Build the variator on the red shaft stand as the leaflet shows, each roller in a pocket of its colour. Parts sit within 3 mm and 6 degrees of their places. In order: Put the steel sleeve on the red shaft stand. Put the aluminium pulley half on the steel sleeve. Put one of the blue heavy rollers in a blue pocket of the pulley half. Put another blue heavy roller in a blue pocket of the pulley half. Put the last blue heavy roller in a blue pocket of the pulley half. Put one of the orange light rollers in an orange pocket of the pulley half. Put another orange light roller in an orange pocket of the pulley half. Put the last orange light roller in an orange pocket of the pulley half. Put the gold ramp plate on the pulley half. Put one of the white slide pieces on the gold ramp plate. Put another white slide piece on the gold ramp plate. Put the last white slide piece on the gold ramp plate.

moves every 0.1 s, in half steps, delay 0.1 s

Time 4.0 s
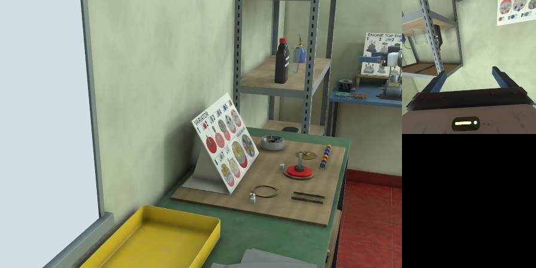C519 R665582713425507565435501424110e796543667

hold
B504500500
B514500500
B526500500
B535500500
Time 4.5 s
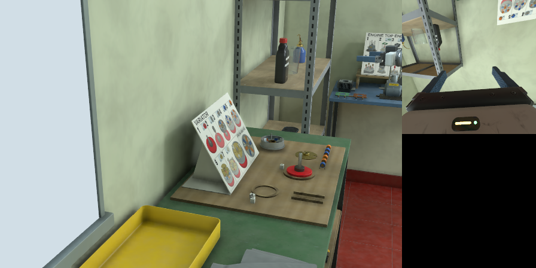C519 R660582716425507565435501424110e791543670

B540500500
B539500500
B534500500
B524500500
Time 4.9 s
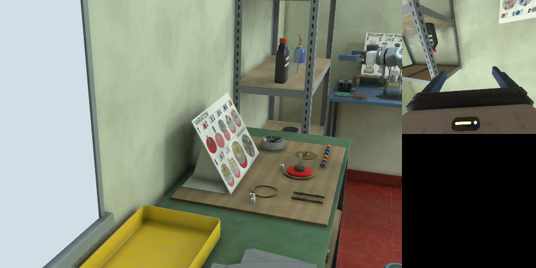C519 R647582724425508565435501424110e780543676

hold
hold
hold
hold
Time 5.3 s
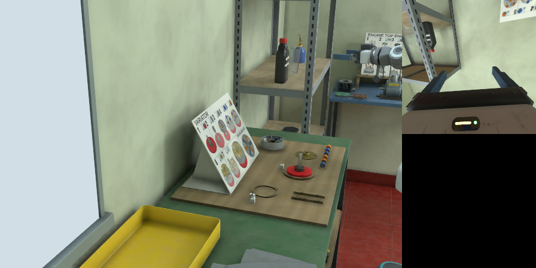C519 R644582726425507565435501424110e774543680

hold
hold
R495496508496504502500
R487492520491510504500
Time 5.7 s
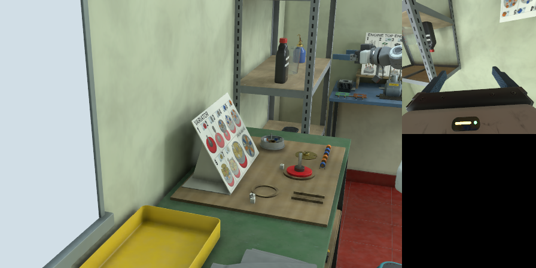C519 R643582727425508566434499425110e773543679

R481486533483516504500
R478484543479522508500
R473484547476526508500
R471488546474526507460
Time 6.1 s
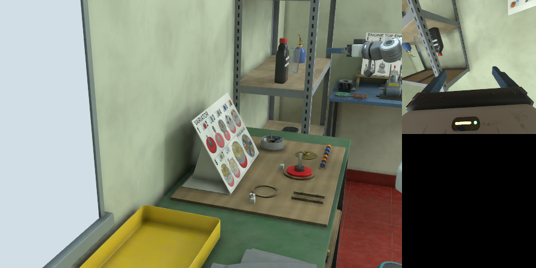C519 R638579735436515575423486437110e764539679

R472492544473526509460
R473496542473526509460
R472500541471526508460
R471502538471524508460
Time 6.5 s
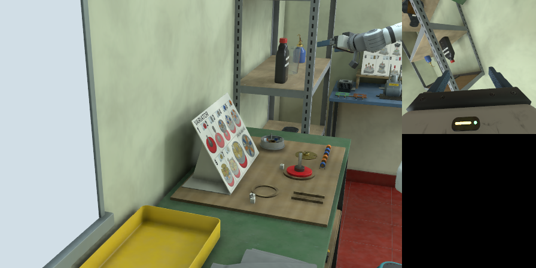C519 R633578744448526582415471456089e754537680

R470506536473524509460
R468510532473524509467
R466516528471522508500
R467518526471522508500
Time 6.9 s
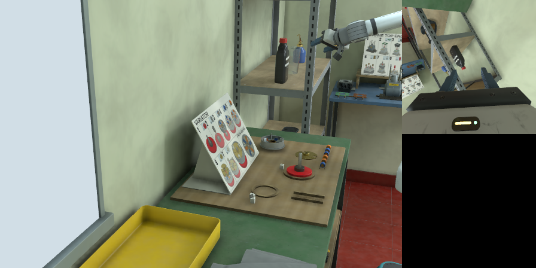C519 R625580752463543582411457482048e736535683

R466518524470522510500
R464522520469522509500
R460526518469520509500
R457528515469520509500
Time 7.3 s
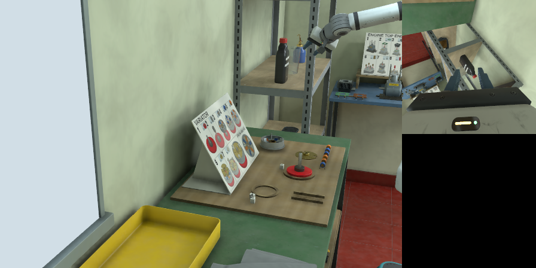C519 R617585757473560576414450508042e722536687

R456528513469518509500
R454530509468518510500
R452530508469518511500
R449532506469516511500
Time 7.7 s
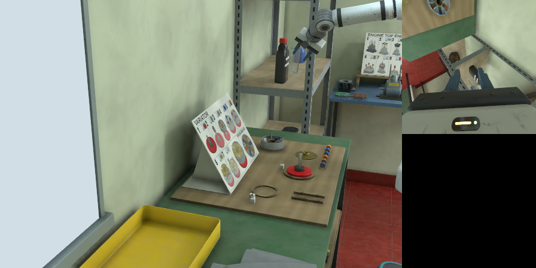C519 R607592759478575563421449533042e709539692

R447532505466514512500
R447532502466514512500
R445532501466514512500
R441532500466512512500
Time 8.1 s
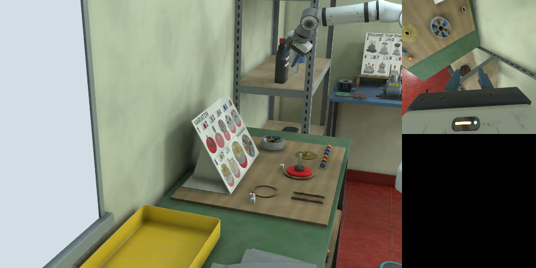C519 R596600760477586545430453554042e696544699

R439532499465510514500
R439530499467510515500
R439528499467510515500
R437526498466508516500
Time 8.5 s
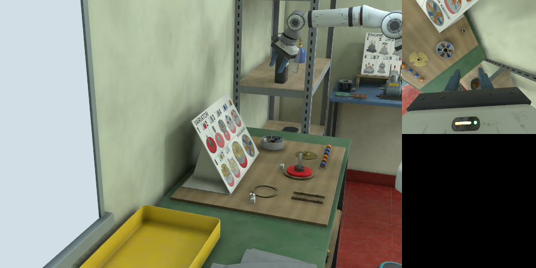C519 R582606760471593524440463571042e684552706

R437524498465508518500
R437522498467508519500
R437520498467506519500
R438518501467504519500
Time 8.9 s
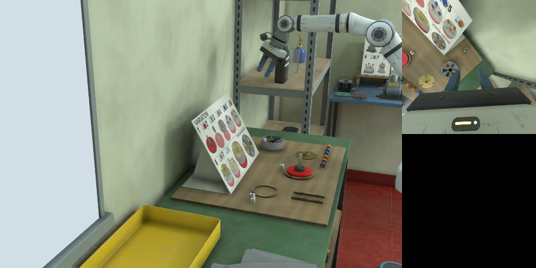C519 R568612759459591502449475582042e675561714

R441514503468504520500
R443512504467504522500
R445508505467502522500
R448506507469500523500
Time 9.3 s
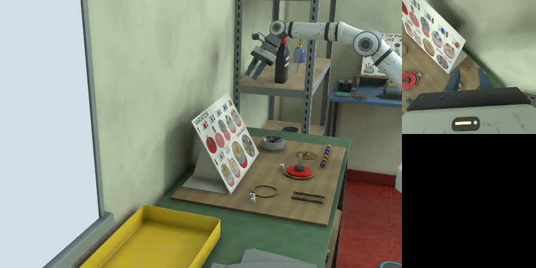C519 R555614760446582482454489588042e667573723

R454504509472500522500
R462500507476502520500
R474498507480500516500
R483498504488500511500
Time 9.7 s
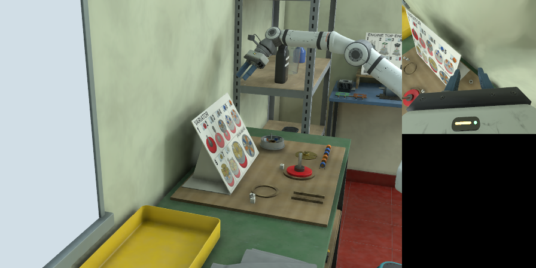C519 R547615762435569468455499589042e663582730

R492500502494500506500
hold
hold
R502498501
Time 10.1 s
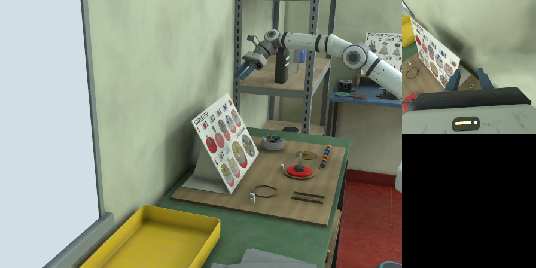C519 R546615762433566466455500589042e663584731

hold
hold
R500500500
R500504500
R500512500e501512498
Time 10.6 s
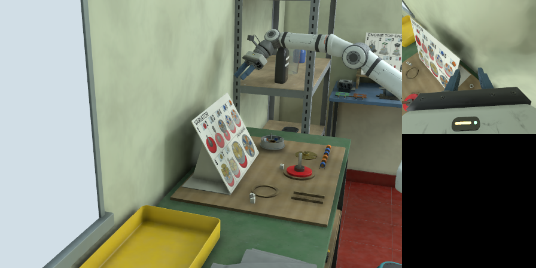C519 R546615762433566466455500589042e663584731

R500522500e501524498
R500532500e501532498
R500538500e501534498
R501546498e503534499
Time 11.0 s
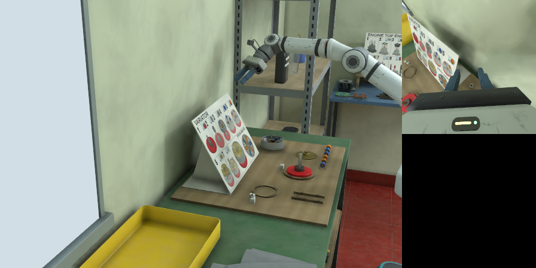C519 R546621762433566466455500589042e663588731

R501544498e503536499
R500538500e501538498
R500534500e500536500
R500534500e500534500
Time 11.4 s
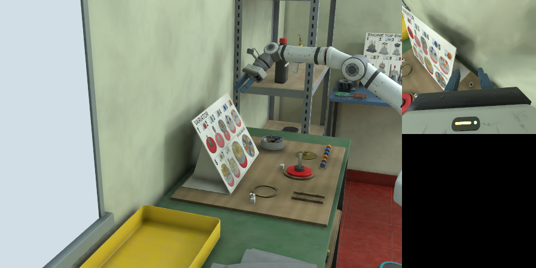C519 R546630762433566466455500589042e663596730

R500534500e503534499
R502534501e503534499
R503534499e503534499
R501534498e501536498
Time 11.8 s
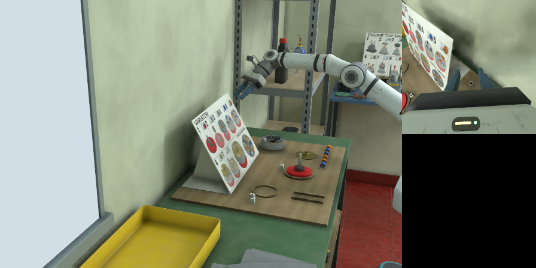C519 R546639762433566466455500589042e663605730

R500536500e500538500
R500536500e500538500
R500536500e500538500
R500536500e500536500
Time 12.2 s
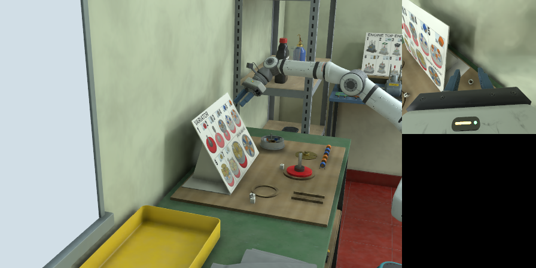C519 R546647762433566466455500589042e663614730

R500534500e500534500
R500532500e503534499
R501530498e501534498
R500536500e503536499
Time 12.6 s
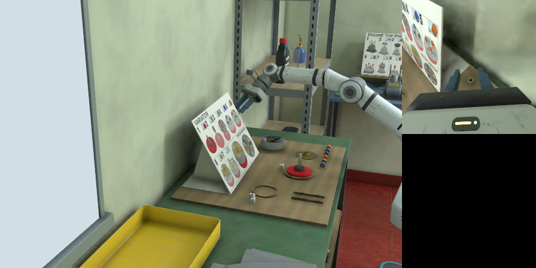C519 R546655762433566466455500589042e663621730

R500536500e500536500
R500536500e502536501
R503532499e503536499
R502536501e503538499
